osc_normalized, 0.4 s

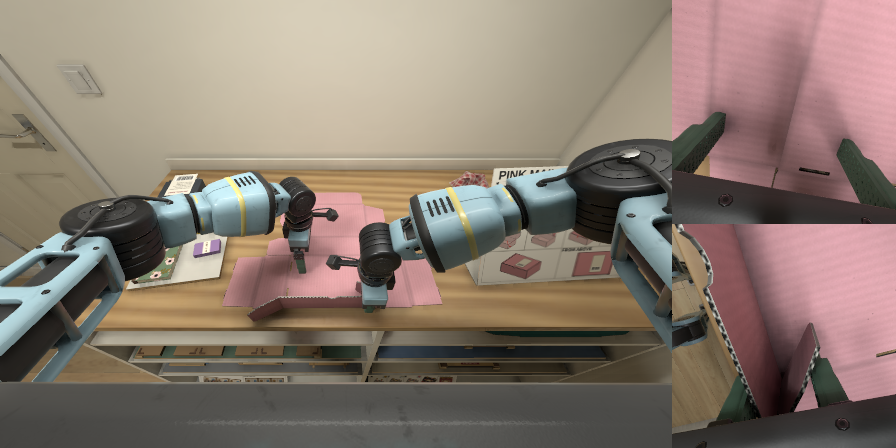R 387 -77 27, 5 -1 -100, 100 -1 5, 40. L 536 93 15, 0 0 -100, -100 1 0, 109. Base. Head 0 46. Camera 113 1 568, 70 0 -72, 0 -100 0

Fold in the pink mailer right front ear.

[-0.049, 0.131, 0.009, 0.005, 0.065, -0.003, 0.38, 0.000, 0.000, 0.000, 0.000, 0.000, 0.000, -1.00, 0.000, 0.000, 0.000, 0.000, 0.000]
